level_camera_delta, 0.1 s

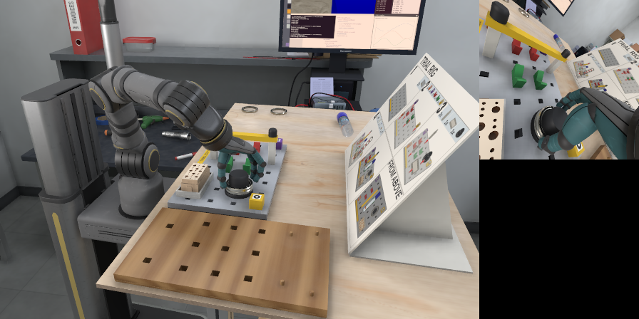R -4 395 703, 1 100 1, 89 -1 45, 58, tips 13 3 104, 17 74 105, 4 74 105. Base. Camera 438, 0 44 90, 100 1 0

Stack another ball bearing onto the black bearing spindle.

R500479501500501500510t500495500i500505500m500505500 B500500500
